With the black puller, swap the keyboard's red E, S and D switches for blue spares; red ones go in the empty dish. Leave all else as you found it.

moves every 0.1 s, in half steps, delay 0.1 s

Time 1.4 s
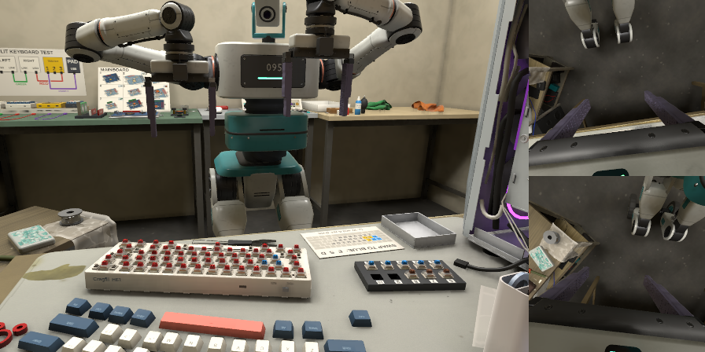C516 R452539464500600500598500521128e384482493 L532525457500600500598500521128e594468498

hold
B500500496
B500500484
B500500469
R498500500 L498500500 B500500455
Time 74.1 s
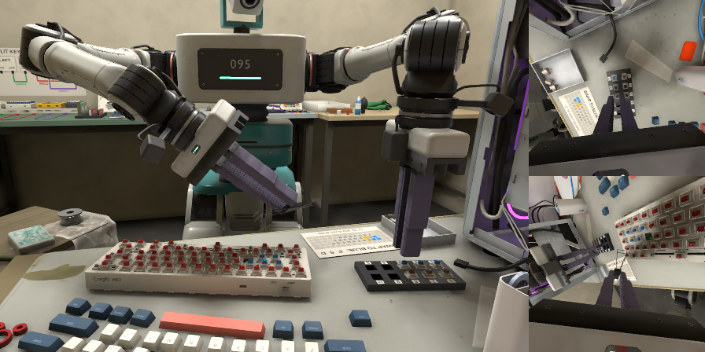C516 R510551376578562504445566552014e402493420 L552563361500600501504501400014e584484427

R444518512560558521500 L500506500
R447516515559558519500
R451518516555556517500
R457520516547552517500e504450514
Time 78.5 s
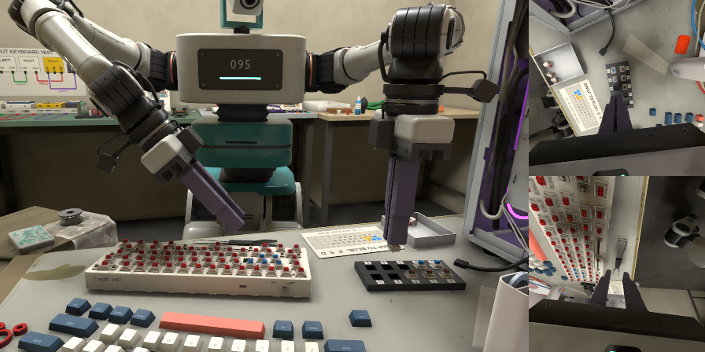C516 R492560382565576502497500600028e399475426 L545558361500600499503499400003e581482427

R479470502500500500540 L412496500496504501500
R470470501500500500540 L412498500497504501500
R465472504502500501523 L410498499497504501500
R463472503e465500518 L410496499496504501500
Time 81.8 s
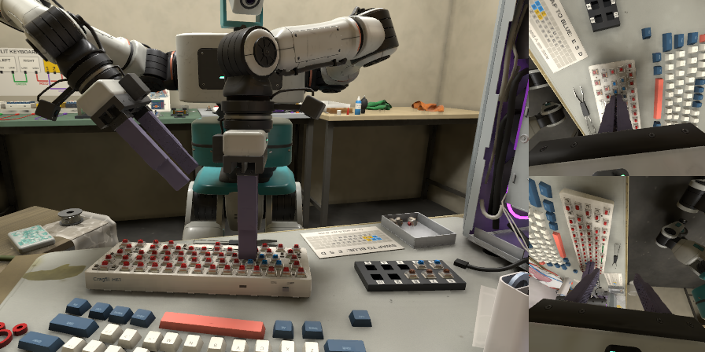C516 R472542383565576502497500600080e382471437 L496564360500600491495491401003e549486418

hold
L498516506
L499510504
L499504502
L497496501
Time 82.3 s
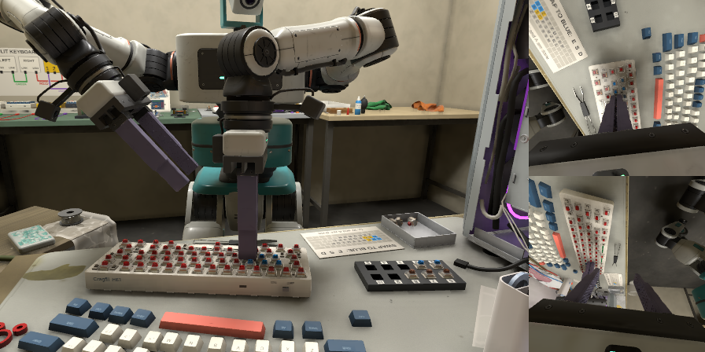C516 R472542383565576502497500600080e382471437 L496564360500600491494491401003e549486418

hold
hold
hold
L500498500500500500510
L500498500500500500506
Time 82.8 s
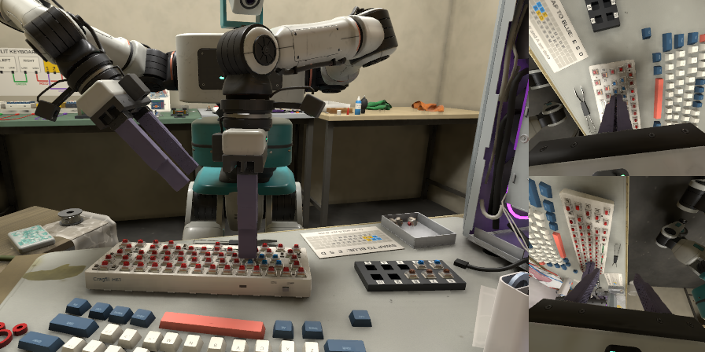C516 R472542383565576502497500600080e382471437 L496564360500600492494492400003e549486418

hold
hold
L500500500
hold
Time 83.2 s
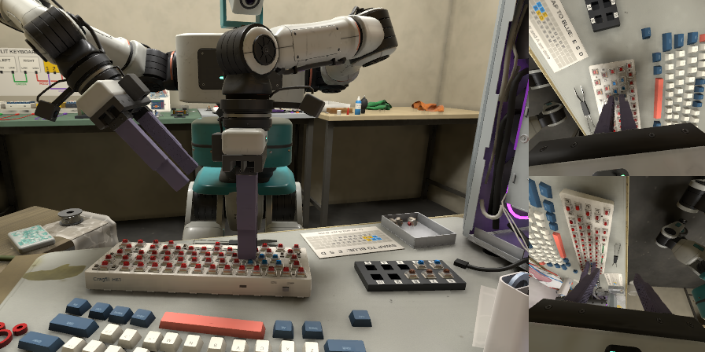C516 R472542383565576502497500600080e382471437 L496563360500600492494492400007e549486418

L500500500
L500494500
L500486500
L503476503
L508466507500500500540
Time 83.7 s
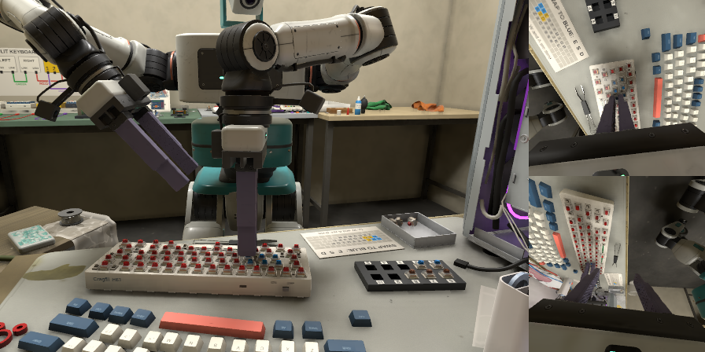C516 R472542383565576502497500600080e382471437 L496562360500600492494492400007e549485418

L519456514502500501540
L528450524502500501540e541460515
L535448528500500500540
L540448532500500500540
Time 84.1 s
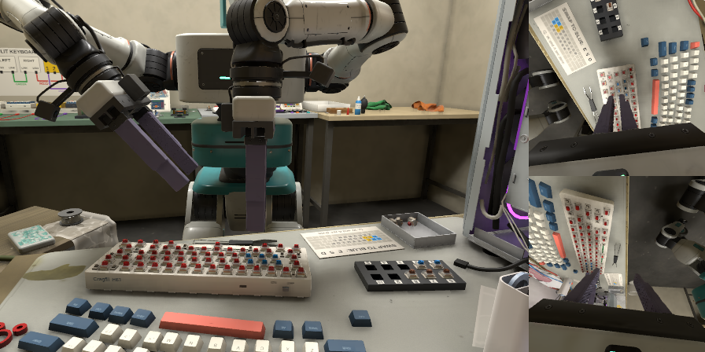C516 R472542383565576502497500600080e382471437 L500553363500600492494492400024e554478420

L540450532502500501534
L539452529
L527466521
L517480512
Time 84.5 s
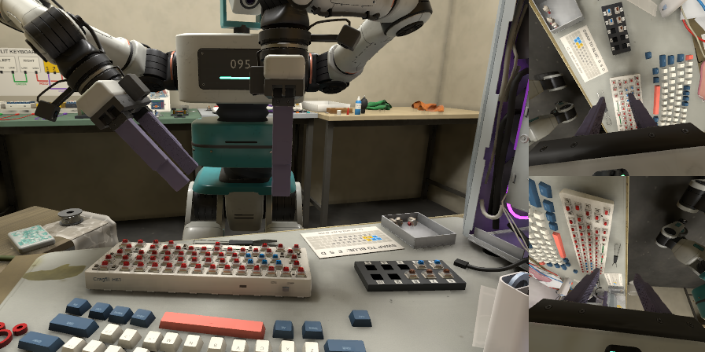C516 R472542383565576502497500600080e382471437 L509541370499600492494492400064e566471424

L509492505
hold
hold
L500500500
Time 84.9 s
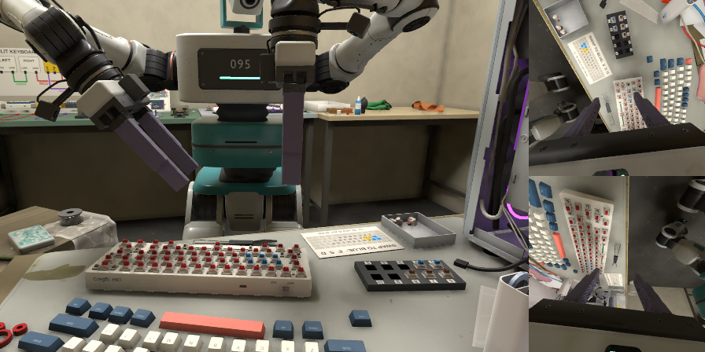C516 R472542383565576502497500600080e382471437 L511538371500600492494492400080e568469426

hold
hold
hold
hold
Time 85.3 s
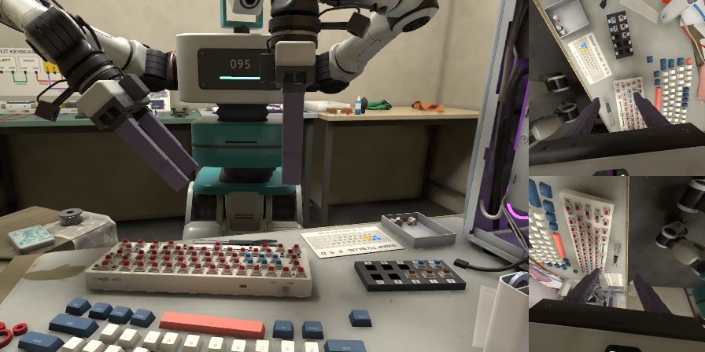C516 R472542383565576502497500600080e382471437 L511538372500600492494492400080e568469426

hold
hold
hold
hold
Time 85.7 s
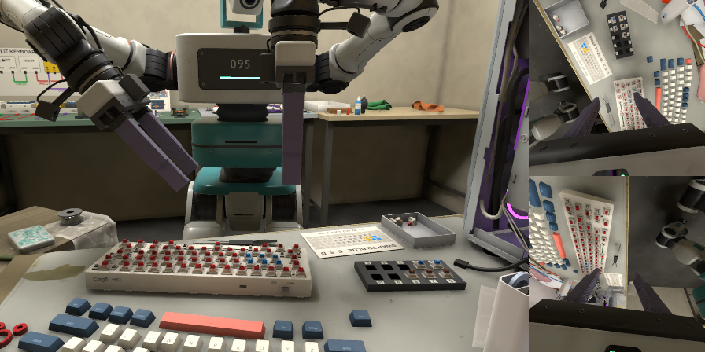C516 R472542383565576502497500600080e382471437 L511538371500600492494492400080e568469426

done
